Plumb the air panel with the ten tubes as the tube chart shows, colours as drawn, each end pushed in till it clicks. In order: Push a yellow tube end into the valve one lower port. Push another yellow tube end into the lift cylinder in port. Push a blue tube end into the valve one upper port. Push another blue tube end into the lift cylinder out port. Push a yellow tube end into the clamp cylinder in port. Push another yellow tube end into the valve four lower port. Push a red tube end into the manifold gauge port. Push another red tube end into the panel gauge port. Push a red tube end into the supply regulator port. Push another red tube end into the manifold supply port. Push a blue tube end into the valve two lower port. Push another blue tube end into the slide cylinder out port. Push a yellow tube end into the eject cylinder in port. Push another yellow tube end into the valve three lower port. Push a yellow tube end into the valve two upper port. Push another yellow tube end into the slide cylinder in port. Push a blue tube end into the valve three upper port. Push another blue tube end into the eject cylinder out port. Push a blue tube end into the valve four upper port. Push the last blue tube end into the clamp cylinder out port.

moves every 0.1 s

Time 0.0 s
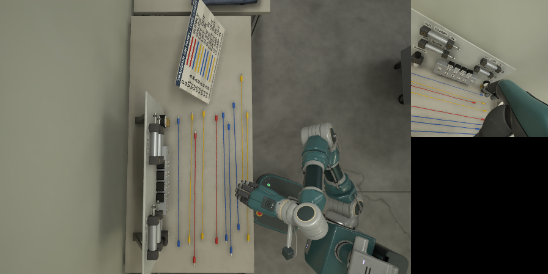C587 R536712207500600499405500533096t515488623i521606624m504606625r487607622l472604602e591713257

R501500498
Rm500498500
Ri498500500m500481499r500489501l500498501
Ri496500500m500456485r500458494l502476507
Ri495500500m502444462r502436467l506446496
Rm502458456r503449447l507439468
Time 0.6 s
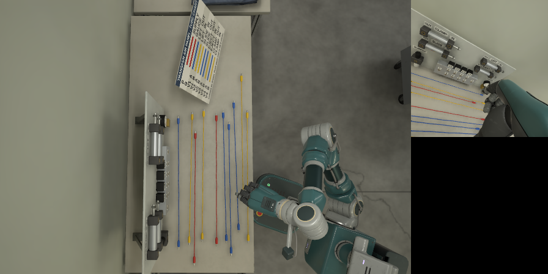C587 R536713207500600499405500533076t515488623i517605624m505553600r488551603l476563606e591714257

Ri498500500m502482468r502476456l504462454
Rl502488463
Rm500499494l500500483
Rm500500496r500501495l501500494
R501496498r500500498
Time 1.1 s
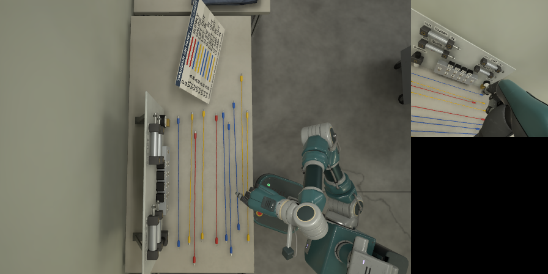C587 R536712207500600499405500533072t515488623i516605624m506544575r490540568l479539560e591714257

R501490498r500500498e500492501
R501482498r500500499e500483501
R501476498e501478501
R501473499e501477499
R501476498e500479500
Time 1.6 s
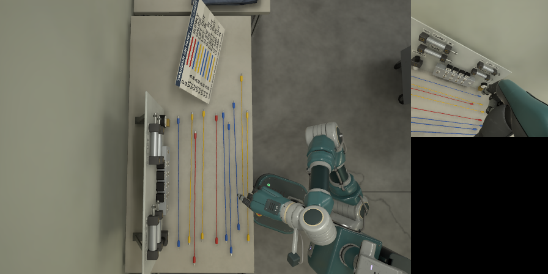C587 R536701207500600499405500533072t515488623i516605624m506544575r490540567l479539559e591704256

R500479498r500500499e500480501
R500482498e500482502
R501489499e501487504
hold
hold
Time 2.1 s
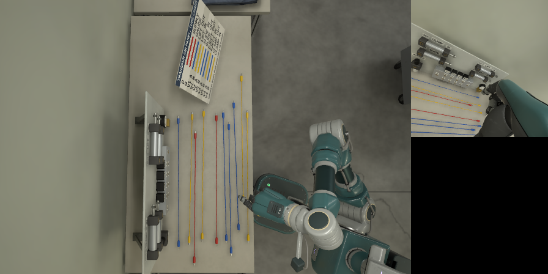C587 R536695207500600499405500533072t515488623i516605624m506544575r490540566l479539559e591696257

hold
hold
hold
B500500503
R501499498 B501499513
B502498528
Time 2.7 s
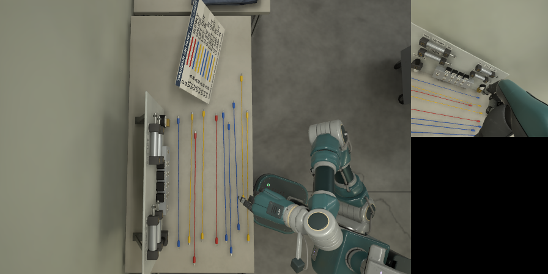C587 R536695206500600499405500531072t515488623i516605624m506544575r490540566l479539559e590696256

B503497543
B504496555
B504495564
B505494570
B505494573
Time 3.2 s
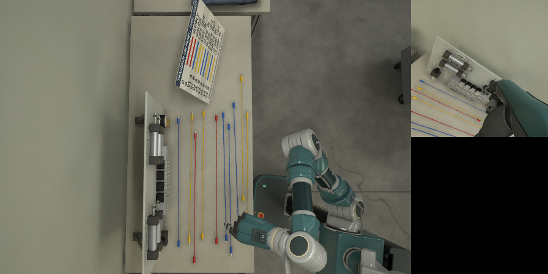C587 R525695187500600499401500511072t515488623i516605624m506544575r490540566l479539559e567696247

B505495573
B505496569
B504496562
B503496552
B502497539
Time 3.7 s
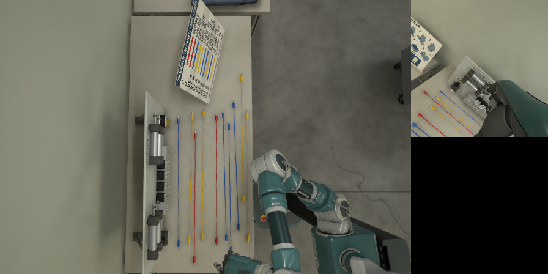C587 R518695162501600500401501486072t515488623i516605624m506544575r490540566l479539559e544696231

B502498525
B501499511
hold
hold
hold
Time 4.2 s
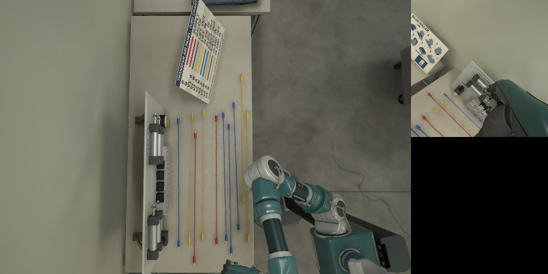C587 R517695158500600499402500482072t515488623i516605624m506544575r490540566l479539559e541696228

hold
hold
R500505498t500505501i500496501e503501506
R497513497499500500500t500510501i500490501e506501512
R494525495498499500500t500512501i500489501e508502518
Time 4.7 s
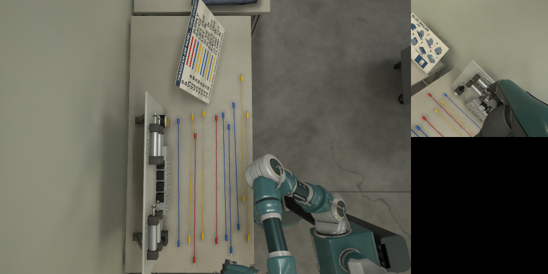C587 R516698157501600499402500482064t515493624i516600625m506544575r490540566l479539559e542696230

R490536494497499500500t500511499i499487496e508506521
R487544493496499499500t500511494i499487488e503514518
R485548492496498499500t500512487i501486483
R485549491496498499500t500512484i501489487
R485549490496499500500t501509488i502490494
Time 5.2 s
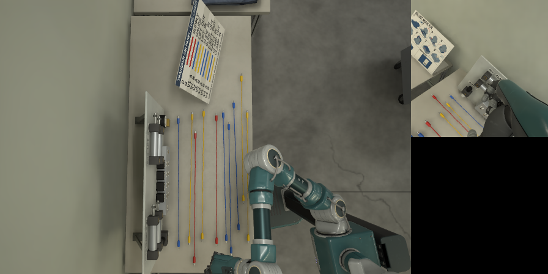C587 R509721153502600493402501479033t516513613i516578609m506544575r490540566l479539559e542704238

R486549491496499500500t501511494i501490499
R486549491496499500500t501510498i501495500
R485549492495501500500t500503499i500498499m500500499
R485549492495503500500t500507497i501492496m500500497r500501498l500501499
R485549491495504500500t500499500i500498500m500499500r500501500l500500501
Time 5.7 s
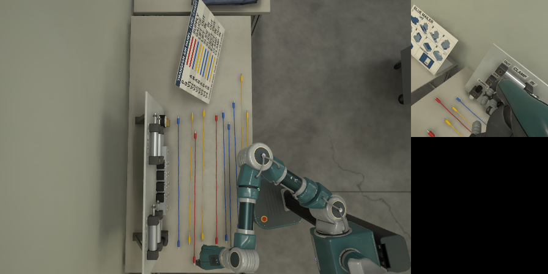C587 R500748149503599485402500480017t516524606i517568607m506544574r490540566l479539559e538719240

R485549491494505500500t501501500m500500501l500500501
R485549491494505500500t500502500i500498500m500500501r500499500l501500500
R485549492495505500500t500501500i500501500r500499500l501500500
R485549492495505500500l501500500
R485549491494505500500l500500501
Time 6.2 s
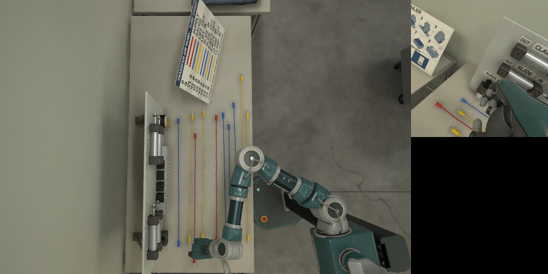C587 R491775144502597475401499489014t517526606i517567607m506543574r490540566l479539560e535734239

R485549491494504500500
R485549491495504500500
R485549492495505500500
R485549492495505500500l500500499
R486547493495505500500
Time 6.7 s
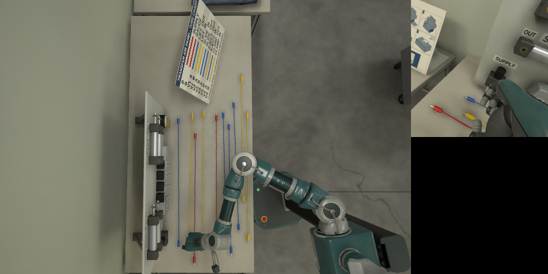C587 R482802139501594466400500497015t517526606i517568607m506543574r490540566l479539560e534749235

R489543494495504500500
R493537495496503500500
R496531497497502501500
R499523498
R500514499499501501500
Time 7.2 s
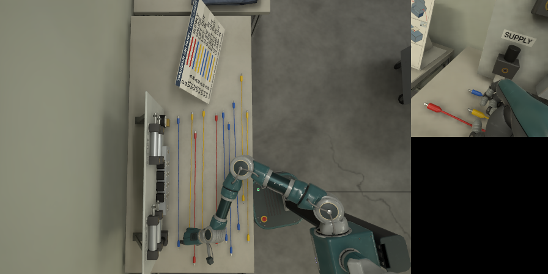C587 R478821137499592460400500502015t517526606i517568607m506543574r490540566l479539559e535761231

R501506499
hold
R501499499500500500500
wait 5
R502499499
hold
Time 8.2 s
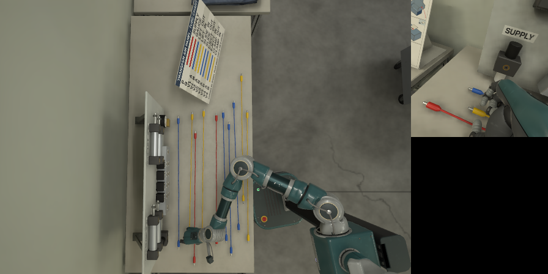C587 R478822137499591459400500502015t517526606i517568607m506543574r490540566l479539559e535762231

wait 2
R501500499
R499502500
R498504500
R498505499
R499505499
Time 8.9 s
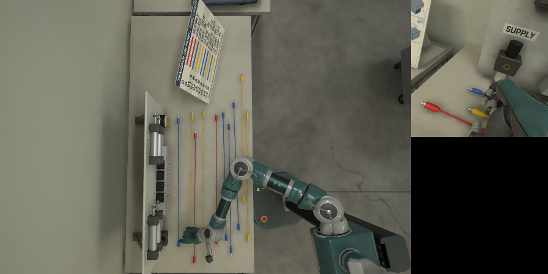C587 R476824137499591459400500503015t517526606i517568607m506543574r490540566l479539559e535762230

R499505499
R498504500
R498504500
R499504500
R499505499
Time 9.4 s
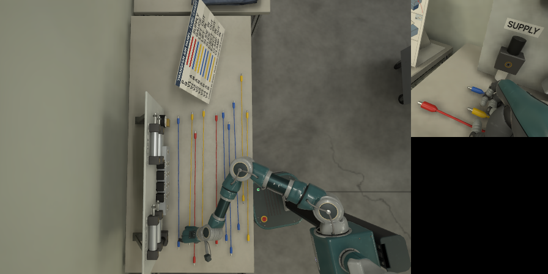C587 R475827137499591459400500502015t517526606i517568607m506543574r490540566l479539559e535764230

R498505499500501500500
R499505500
R500504500
R501505499
R501505499
